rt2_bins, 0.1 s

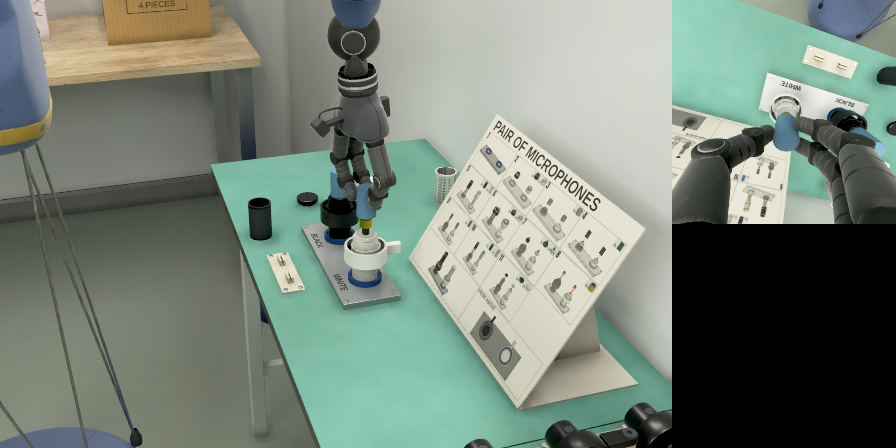R 625 -325 980, 10 1 -99, -14 99 0, 23, tips 0 -23 176, 15 23 178, -15 23 178. Base. Camera 138 -1417 1576, 32 82 -48, 93 -37 0

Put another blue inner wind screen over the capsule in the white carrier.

0 128 128 124 128 128 128 241 128 128 128 128 128 128 128 128 128 128 128 128
